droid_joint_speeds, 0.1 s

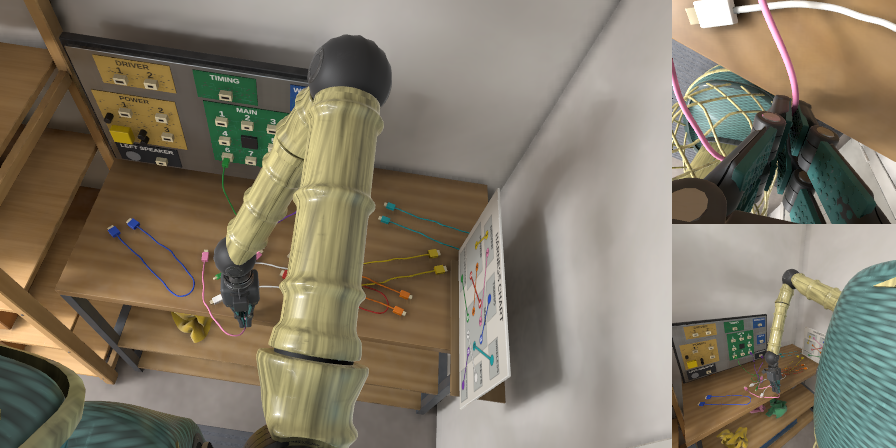R joints 112 19 18 124 -89 -25 87, 484 -179 802, -18 1 -98, -9 -100 1, 2. Torso joints 760. Camera 33 -214 1954, 49 -17 -85, -21 -98 8

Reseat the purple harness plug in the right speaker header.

[-0.14, 0.07, -0.05, -0.17, 0.02, 0.02, -0.18, 1.00, 0.024]
